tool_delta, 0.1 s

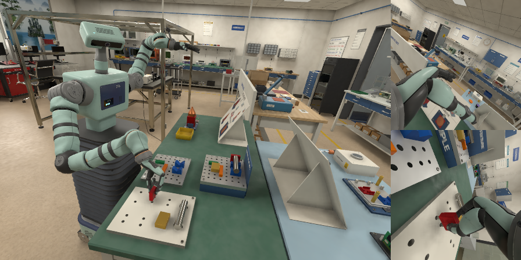R -121 495 533, -9 89 -45, 98 -1 -21, 3, tips 13 28 104, 13 50 105, 5 37 56. L -16 15 1154, 70 28 -65, -68 0 -73, 81, tips 13 10 103, 18 -89 104, 3 -89 105. Base. Camera 548, 3 41 91, 100 -7 0

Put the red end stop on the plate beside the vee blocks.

R495501476495500490497t501511496i501490497m500500499 L500500500 B500500500
